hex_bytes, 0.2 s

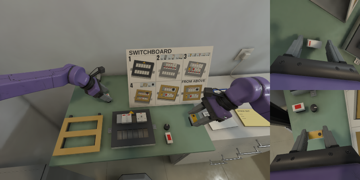R 253 458 239, -50 87 -2, -5 -1 100, 44. L -153 501 404, 46 86 21, 42 0 -91, 64. Base. Camera 554, 0 76 66, 100 0 0

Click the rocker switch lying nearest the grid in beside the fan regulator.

800800800800800800A417D97FA84E800800800515800800800
